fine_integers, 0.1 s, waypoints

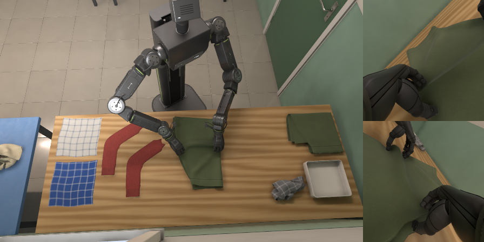R 476 -287 796, 13 3 -99, 97 22 13, 34, tips 14 16 104, 17 61 105, 3 64 105, -11 63 102, -24 65 92. L 581 -86 796, 4 -2 -100, -87 49 -5, 50, tips 13 -5 104, 17 -68 105, 4 -68 105, -10 -68 102, -23 -69 92. Base. Camera 821 -487 2217, -32 20 -92, 53 85 0
47612,-28679,79574,19110,23834,1575,3412,1371,1593,10365,1715,6092,10471,330,6437,10461,-1059,6327,10227,-2351,6493,9197,58073,-8617,79616,-15683,26962,-630,5006,1285,-518,10423,1742,-6783,10538,378,-6785,10530,-1043,-6785,10236,-2315,-6938,9184,0,0,0

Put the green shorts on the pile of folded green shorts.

47774,-28816,79109,19151,23833,1528,0,1531,4385,9479,1724,4563,10111,330,5470,10257,-1059,5796,10227,-2351,5962,9197,58215,-8620,79274,-15678,26926,-700,4379,1335,-1461,10373,1742,-6332,10488,373,-6502,10480,-1043,-6385,10235,-2315,-6538,9184,20,8,-2
